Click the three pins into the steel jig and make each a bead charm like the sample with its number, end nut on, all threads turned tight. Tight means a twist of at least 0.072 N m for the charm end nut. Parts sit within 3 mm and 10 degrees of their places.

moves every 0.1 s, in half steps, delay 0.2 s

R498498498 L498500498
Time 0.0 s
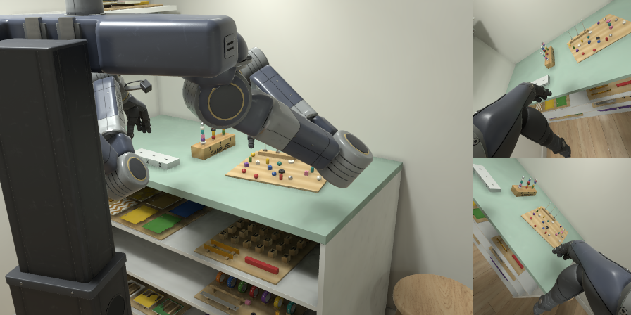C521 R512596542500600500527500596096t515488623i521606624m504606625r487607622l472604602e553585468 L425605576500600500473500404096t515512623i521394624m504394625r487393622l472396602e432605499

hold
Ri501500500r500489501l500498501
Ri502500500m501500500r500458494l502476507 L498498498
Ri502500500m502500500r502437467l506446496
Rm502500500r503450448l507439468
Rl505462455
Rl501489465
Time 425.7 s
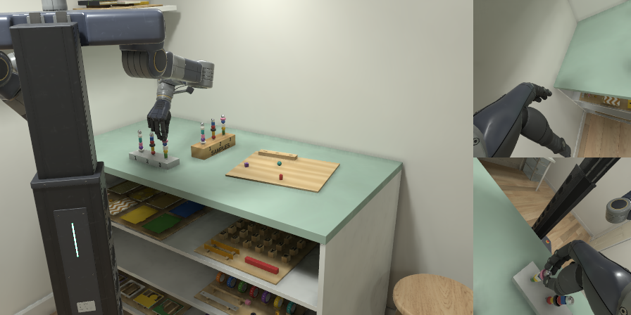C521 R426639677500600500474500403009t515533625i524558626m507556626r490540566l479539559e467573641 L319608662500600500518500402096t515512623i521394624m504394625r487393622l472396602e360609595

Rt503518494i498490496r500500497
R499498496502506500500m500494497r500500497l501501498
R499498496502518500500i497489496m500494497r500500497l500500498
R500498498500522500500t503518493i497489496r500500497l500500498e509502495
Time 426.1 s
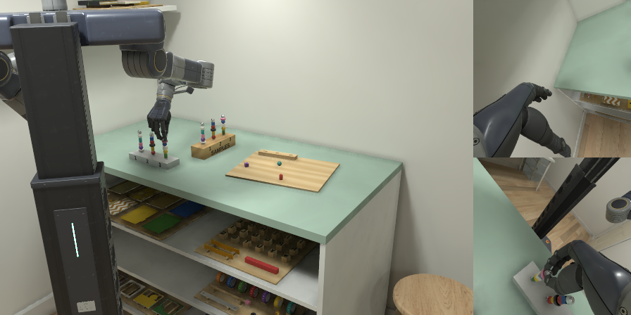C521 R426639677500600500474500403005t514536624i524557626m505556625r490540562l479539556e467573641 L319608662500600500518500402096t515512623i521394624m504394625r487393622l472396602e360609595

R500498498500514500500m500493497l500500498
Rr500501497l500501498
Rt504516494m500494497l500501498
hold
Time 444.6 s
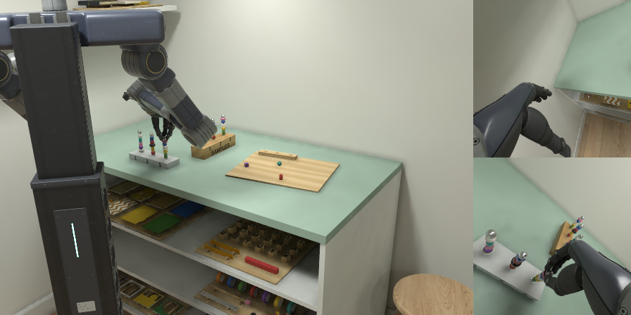C521 R425639676500600501560499580006t515536624i523556624m506559625r490543556l478542551e467611605 L319608662500600500518500402096t515512623i521394624m504394625r487393622l472396602e360609595

Rt502506499i500500499m500494498
hold
Ri500501500
Rt500507498
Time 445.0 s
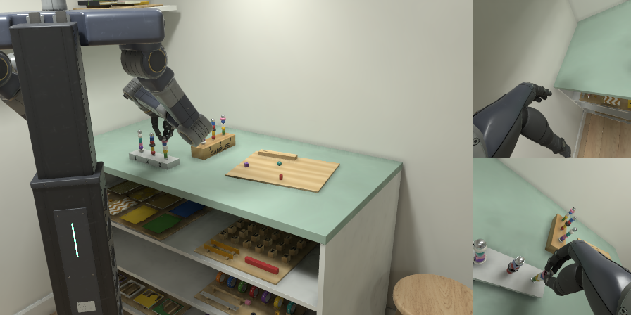C521 R425639676500600500571500570007t516536624i523556624m506559626r490543556l478542551e464611609 L319608662500600500518500402096t515512623i521394624m504394625r487393622l472396602e360608595

Rt500504498m500496498
Rt500501500m500499500
Rt500499500i500500499m500501500
Rt500498500i500502500m500502500
Rt500497500i500504500m500504500
Rt500497500
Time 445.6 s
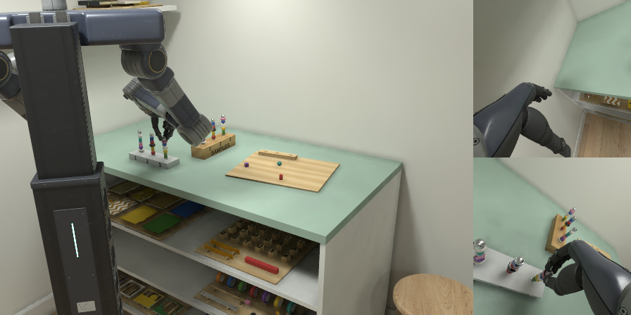C521 R425639676500600500571500571009t516534625i524557624m506559626r490543556l478542551e464611609 L319608662500600500518500402096t515512623i521394624m504394625r487393622l472396602e360608595

Ri500501500m500503500
Ri500498500
Rt500499500i500499500r500499502l500499501
Ri500501501r500500504l501497503
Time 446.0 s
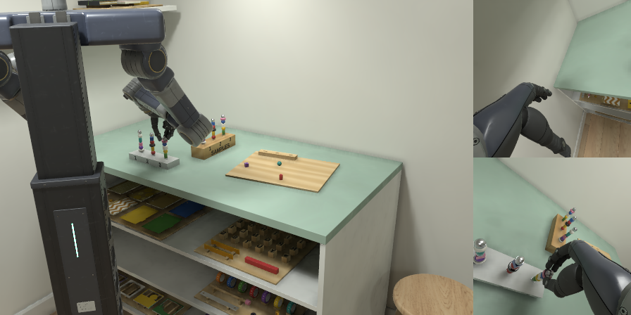C521 R425639676500600500571500571016t516531625i524561624m506563626r490543556l478542551e464611609 L319608662500600500518500402096t515512623i521394624m504394625r487393622l472396602e360608595

Ri500503501r500498506l501498506
Rt499500500r500499503l501498505
Rm500499500r500497504l500500502
R500498498500492500500t499497500i500504500m500502500r500498503l500500502
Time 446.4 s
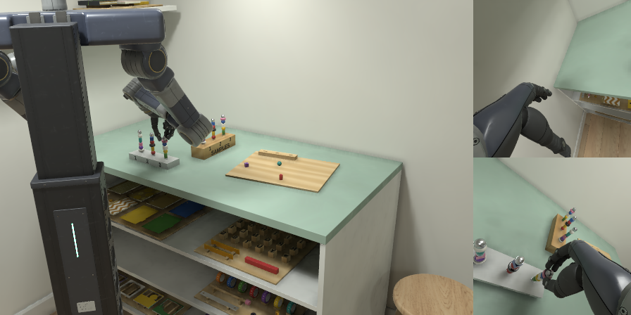C521 R425639676500600500571500571017t516531625i524562625m506564626r490541561l479540555e464611609 L319608662500600500518500402096t515512623i521394624m504394625r487393622l472396602e360608595

R500498498500466500500t500497500r500499503
R502498498500440500500l501499502e547494461
R502498498500418500500r500501501l500500502e568482452
R502498498500404500500r500501501l500500502
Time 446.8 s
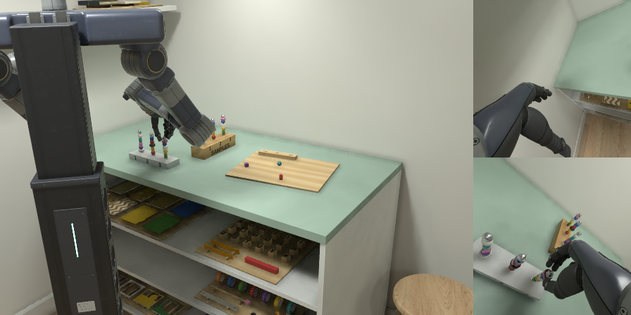C521 R425639677500600500557500582022t515528625i524565625m506565626r490539565l478539558e466611606 L319609662500600500518500402096t515512623i521394624m504394625r487393622l472396602e360608595

R501498496500398500500e585450461
R500498498500398500500
R500500498500402502500
R500500498500406502500
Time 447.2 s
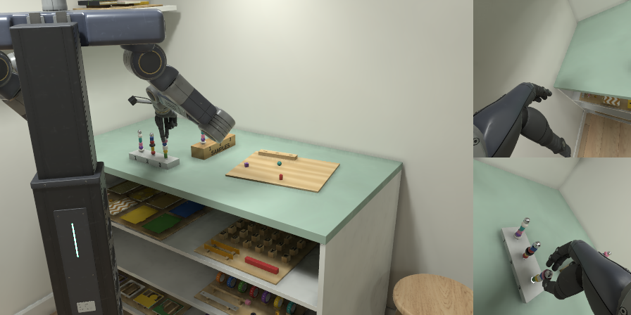C521 R426639676501600500497500600023t515528624i524566625m506566626r490540566l478539560e482604597 L319608662500600500518500402096t515512623i521394624m504394625r487393622l472396602e360609595

R502496500500412502500
R500496502500416502500
R500496502500416502500
R498496500500412502500
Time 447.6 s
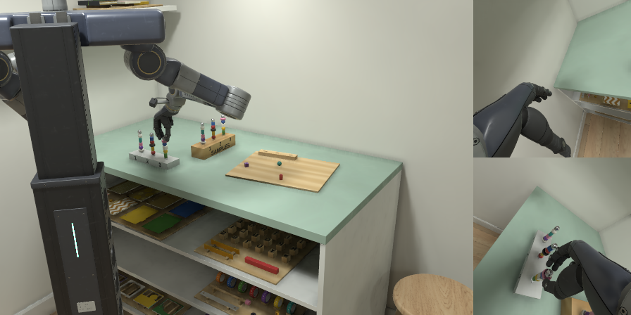C521 R426640676501600500426501568023t515528625i524566625m506566626r490540566l478539560e496587600 L319608662500600500518500402096t515512623i521394624m504394625r487393622l472396602e360609595

R496496501500406500500
R496498499500400500500
R498498498500398500500e450476588
R498498498500398500500
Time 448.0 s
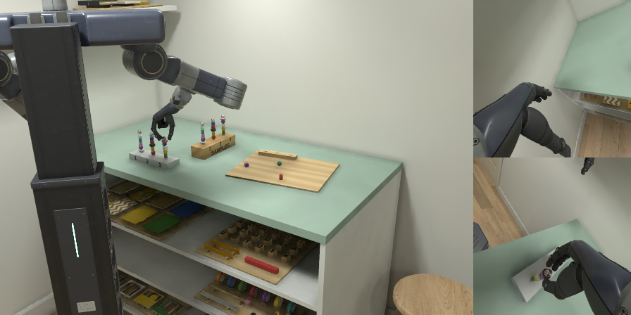C521 R426639677501600500400501505023t515528625i524566625m506566626r490540566l478539560e493582611 L319608662500600500518500402096t515512623i521394624m504394625r487393622l472396602e360609595

R498498500500398500500e432466589
R496498499500398498500
R496498499500404498500
R498498498500418500500e437476552
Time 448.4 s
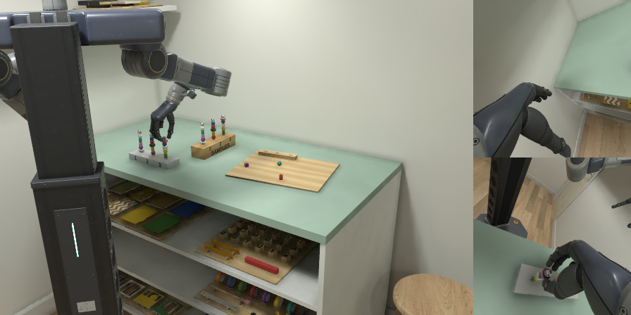C521 R426639677500600500426500433023t515528625i524566625m506566626r490540566l478539560e481577630 L319608662500600500518500402096t515512623i521394624m504394625r487393622l472396602e360608595

R500498498500440500500
R499498496502470498500
hold
hold
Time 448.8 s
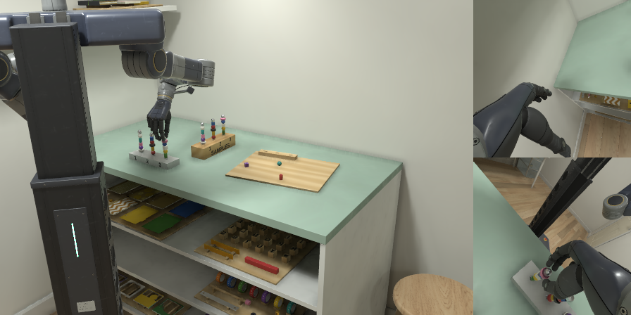C521 R425639677500600500471500404023t515528625i524566625m506566626r490540566l478539560e468572641 L319608662500600500518500402096t515512623i521394624m504394625r487393622l472396602e360609595

R500500498500500500500
hold
hold
R500498498
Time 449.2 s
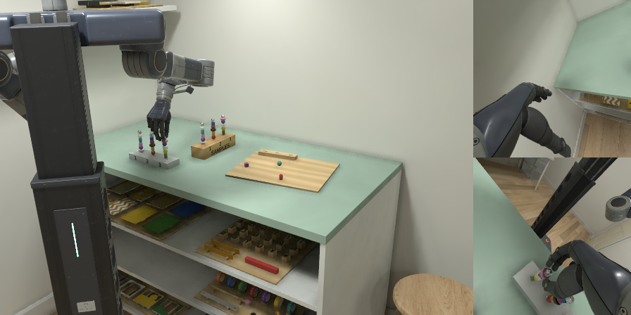C521 R426639677500600500473500404023t515528625i524566625m506566626r490540566l478539560e468571641 L319608662500600500518500402096t515512623i521394624m504394625r487393622l472396602e360609595

hold
hold
R499498496
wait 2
Rt500503500i500498500m500497500
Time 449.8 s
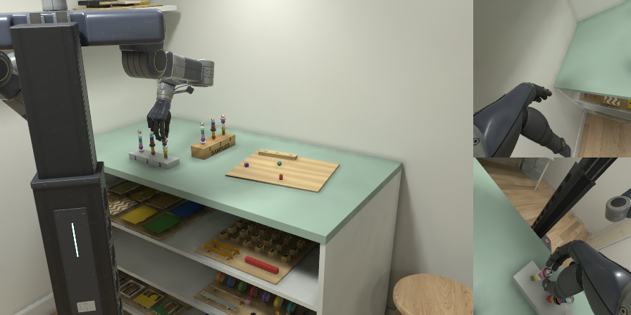C521 R426639677500600500473500404023t515528625i524566625m506566626r490540566l478539560e468571641 L319608662500600500518500402096t515512623i521394624m504394625r487393622l472396602e360609595

Rt500506500i500496500m500494500
Ri500496500
Rt500505500i500496500m500494500
Rt500505500i500496500m500494500
Rt500505500i500496500m500494500
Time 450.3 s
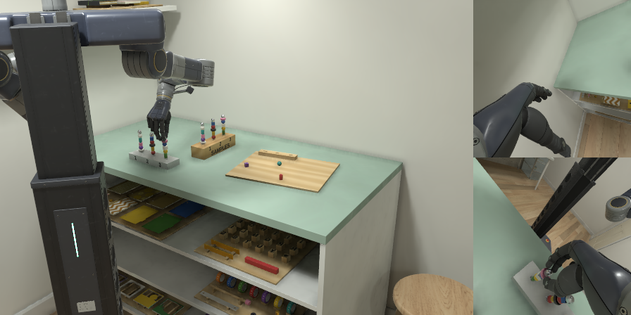C521 R426639677500600500473500404014t515532625i524563625m506561626r490540566l478539560e468571641 L319608662500600500518500402096t515512623i521394624m504394625r487393622l472396602e360609595

R500498498t500500499i500495500m500494499
Rt500503499i500499500m500497499
Rt500508498i499498499m500497498l501500499
Rt501514496i499497498m500496497r500500497l501500497
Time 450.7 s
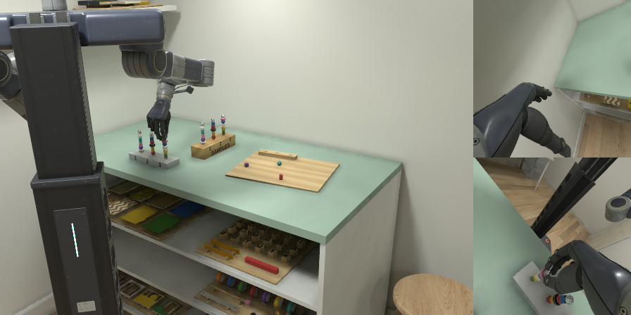C521 R426639677500600500473500404009t515534625i524559626m506557627r490540566l478539560e468571641 L319608662500600500518500402096t515512623i521394624m504394625r487393622l472396602e360609595

Ri499495498
Rt501509497i499495498r500500497l501500497
Rm500497499r500500497l501500497
Ri499494498
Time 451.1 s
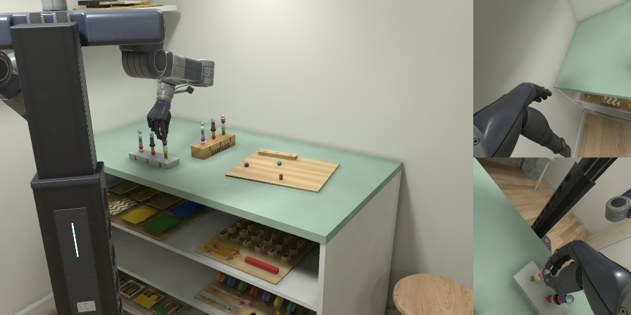C521 R426639677500600500472500404006t515537624i524560625m506555625r490540564l479539557e468571641 L319608662500600500518500402096t515512623i521394624m504394625r487393622l472396602e360609595

Rr500500497l500500498
Rr500500497l500500498
hold
hold
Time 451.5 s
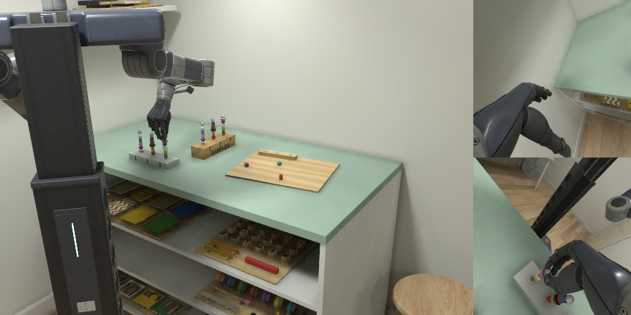C521 R426639677500600500472500404006t515536624i524560625m506555625r490540560l479539555e468571641 L319608662500600500518500402096t515512623i521394624m504394625r487393622l472396602e360609595

Rr500501499l500501499
R500498498500518500500
R500498498500550500500
R500498498500572500500r499501499l500501499e545518465
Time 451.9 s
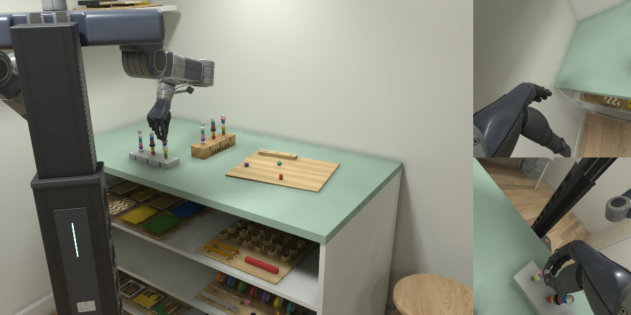C521 R426639677500600500473500404006t515536624i524560625m506555625r491540558l479540553e468571641 L319608662500600500518500402096t515512623i521394624m504394625r487393622l472396602e360609595

R502498498500580500500
R502498498500580500500e555520447
R499498496502580502500t505509498i498493498r500501499l500501499
R499498496502560502500t506510497m500496498
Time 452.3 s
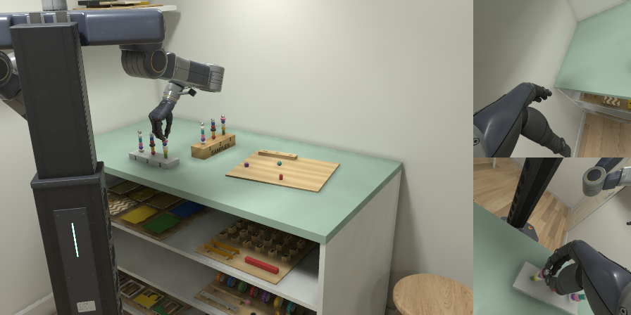C521 R426639677501600500431501428005t513537624i524560625m506555625r490541557l478541552e477575634 L319608662500600500518500402096t515512623i521394624m504394625r487393622l472396602e360608595

R499496496500528502500t506511497i498492497m500498499r500501499
R498498498t507508498m499500500r500501499
Rt507506498i498492497m500502501
Rt506505499i498493498m500503501
